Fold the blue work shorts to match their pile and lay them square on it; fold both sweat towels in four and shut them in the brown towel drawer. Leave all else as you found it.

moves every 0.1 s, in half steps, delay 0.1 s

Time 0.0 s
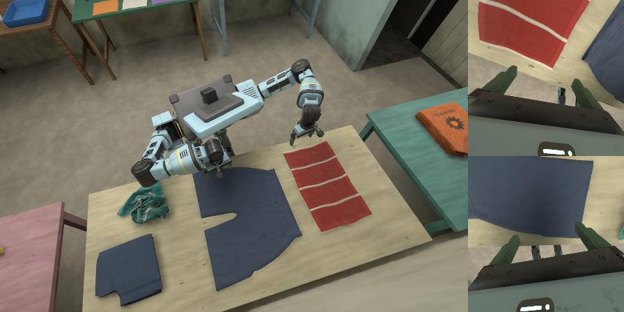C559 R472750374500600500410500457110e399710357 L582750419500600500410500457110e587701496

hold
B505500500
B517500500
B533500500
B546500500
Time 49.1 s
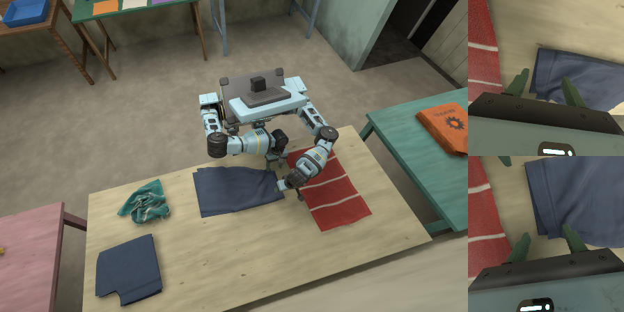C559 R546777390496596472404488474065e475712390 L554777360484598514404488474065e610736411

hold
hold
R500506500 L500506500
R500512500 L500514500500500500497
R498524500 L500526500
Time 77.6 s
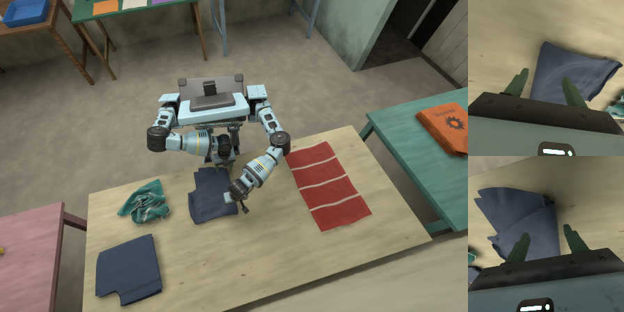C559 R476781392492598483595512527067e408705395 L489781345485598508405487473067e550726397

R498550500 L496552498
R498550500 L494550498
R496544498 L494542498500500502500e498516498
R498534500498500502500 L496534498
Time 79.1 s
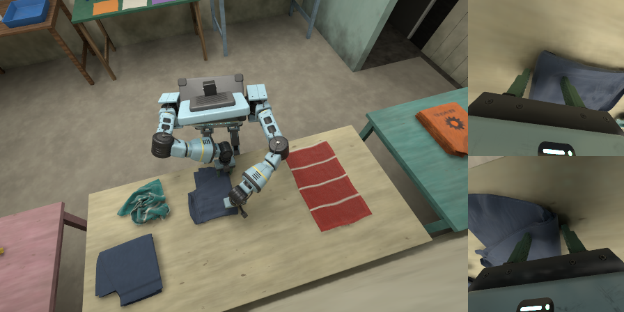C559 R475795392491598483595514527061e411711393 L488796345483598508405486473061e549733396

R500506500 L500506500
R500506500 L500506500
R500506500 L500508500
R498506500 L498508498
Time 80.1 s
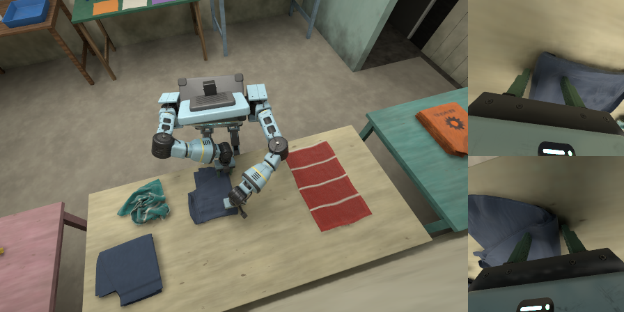C559 R475796392491598483595513527061e411712392 L488797344484598508405487472061e548734396

R496508498 L496508498
R494506498500500502494 L494506498500500502494
R492506497 L494506498
R492506497500500502490 L496506498500500500490
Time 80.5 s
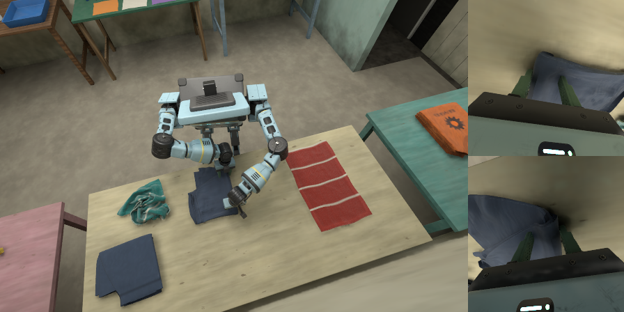C559 R475797392491598483595513527051e411712392 L487797344483598508405486472051e548734396

R490506497 L494508498500500500490
R494504498500500502497 L496508498500500502497
R494506498
R494506498500500502493 L496508498502500500492
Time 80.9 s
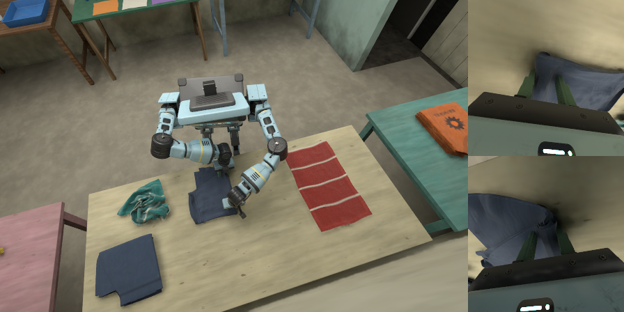C559 R474797391490598483595515527038e410712392 L486797344482598507405484473039e548735396

R492506499500500502500 L494508498500500500500
R494506498500500502494 L496508498500500502494
R494506498500500504500 L496508498
R496508498500500504493 L498508498500500502493
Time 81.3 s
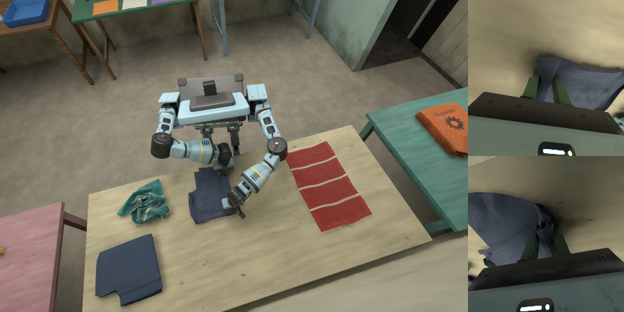C559 R473796391488598482595517527027e410712392 L485797344480598507405483473027e547735396

R494506498 L496508500500500502500
R496508500500500502492 L498510498500500502494
R494506498500500504500 L496508498500500504500
R494508498500500504491 L498508498500500504492
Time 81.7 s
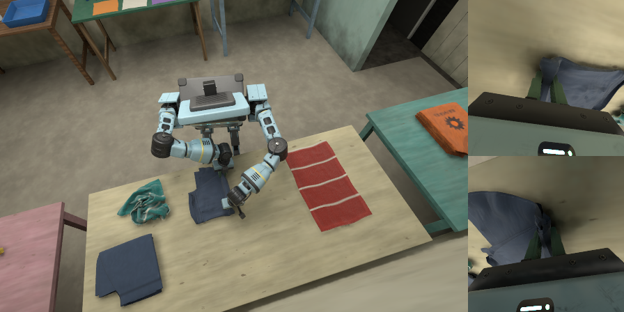C559 R472796391485597481594520527018e411711393 L484797343478597506406481473017e548736396

R492508499500498504491 L496508498498500504500
R492506499498498504500 L496510496498500504500
R492506500498500506500 L496508498500500504500
R494506500500500506493 L498506498500500504493
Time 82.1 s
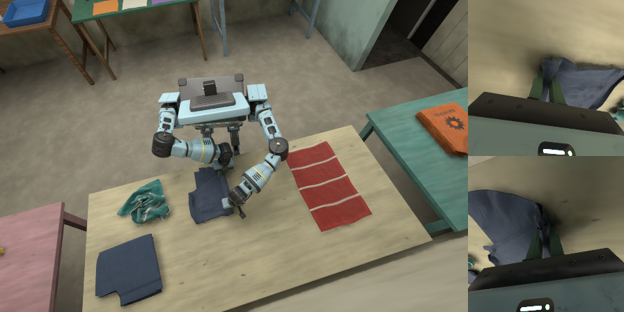C559 R471796390483597480594522527015e412711393 L483797343475597505406477473013e549736396

R496506500500500506500 L498508498498500504500
L498508498498500504494
L500506500500500502494
L500508500500500500494
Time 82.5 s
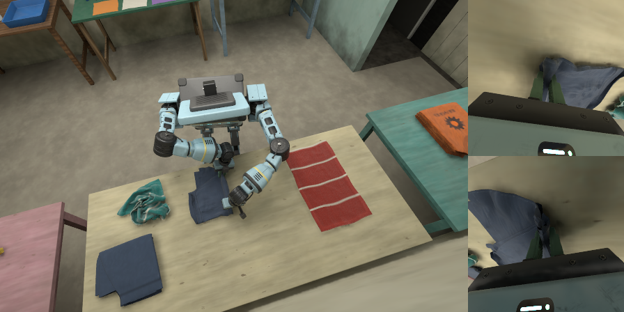C559 R471796390479596479593526527014e414710393 L483796343472596504407474473012e550737396

hold
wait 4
R496504500 L500504498
R496502500502500502500 L498502498
R494494498 L496496498500500502500
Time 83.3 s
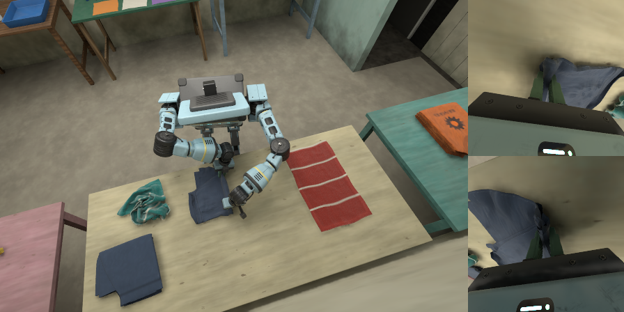C559 R471796390479596479593526527014e414710393 L483796343472596504407474473012e551737396

R492488499500500504500 L496488498
R490480497 L496478496500500502500
R490474497500500504500 L494472496498500504500
R488466495498500504500 L492464495
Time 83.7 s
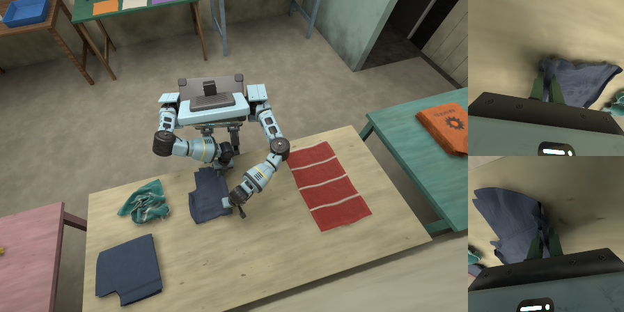C559 R469792390477595480592528527013e412708394 L482793343470595504408473473011e550735396

R488460493498500506500 L492458495498500504500
R483454491499500508500 L488452495498500506500
R481448489497498510500 L488450493499498510500
R479442489497494510500e484486507 L485444491497496512500e502478504
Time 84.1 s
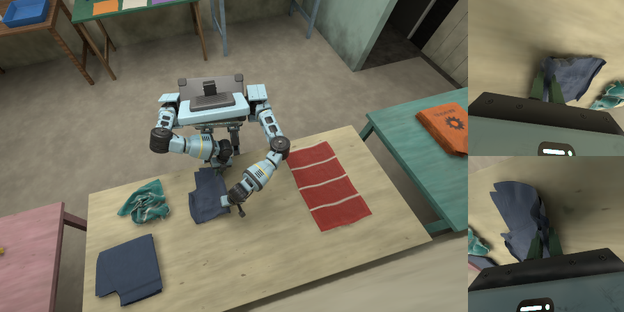C559 R466783388473594478591532527013e410703396 L480783342466594503409468473011e550732397

R477440487497492512500e482492503 L485438489495494512500e502474504
R475440484495494514500 L483438487495492512500e500478502
R475438482495494514500 L483440485497492514500e500482502
R475442482495492514500 L485444485497492514500e498484504
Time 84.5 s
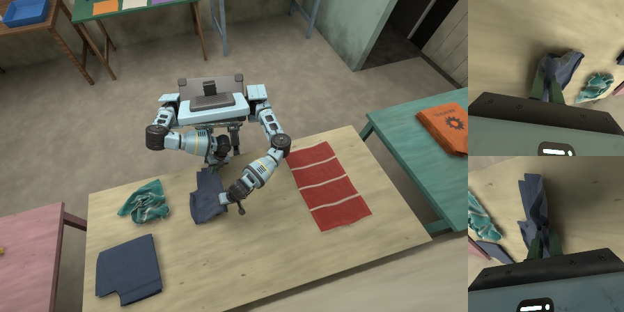C559 R461772385467591474587540530013e407701397 L477772339459591499413460471011e550728397

R473444480495492514500 L487444485495492514500
R471448478495490514500 L489448487493490512500
R472446476493486512500 L493446484493486512500
R472448472493482512500e474496504 L497448484493482512500
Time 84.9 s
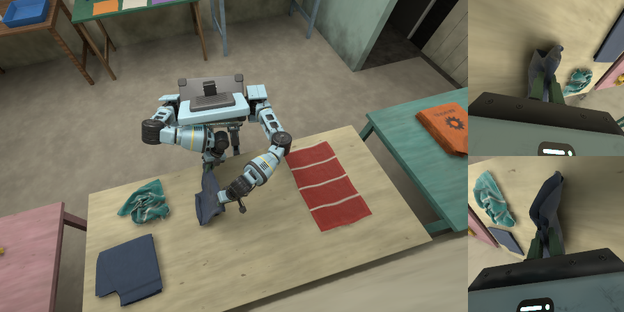C559 R455758380459586468579550534012e402694402 L474758336449586491420450466011e551724398

R474448468493478512500e469516490 L499450482493480512500
R473450460493478512500e467524486 L501450478493478512500
R473450456491478513500e467528486 L502450476491478511500
R473454456491478513500e469524490 L504452476491478511500
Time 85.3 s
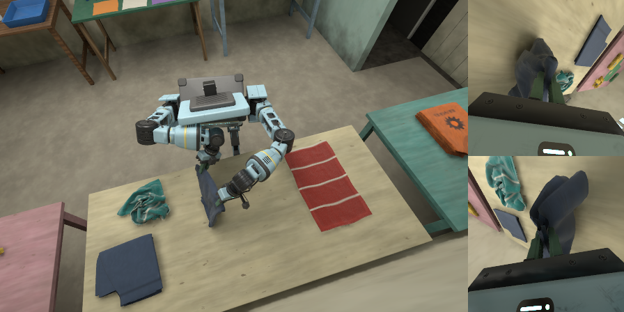C559 R450748374458581458570558542012e397696400 L474749332445581480430442458011e553721400

R473456454491478511500e470514496 L504456476493480510500
R473460450493478510500e470512498 L504460476493480512500
R475466449493478512500e472510500 L504466474491478513500
R475472449491478513500 L504472474491478511500
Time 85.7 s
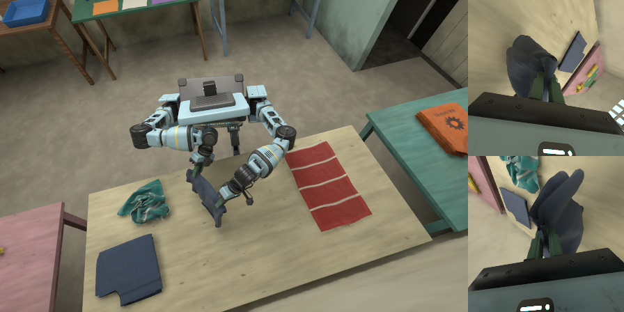C559 R443738362460574446556566550012e389701398 L475738326442574465444433451011e555717402

R475476451491478511500 L504476474493480510500
R477482451491480509500 L504484474493480508500
R479486449490480505500 L502488472490480505500e498484504
R479488447490480505500 L502488472490482503495e494482504
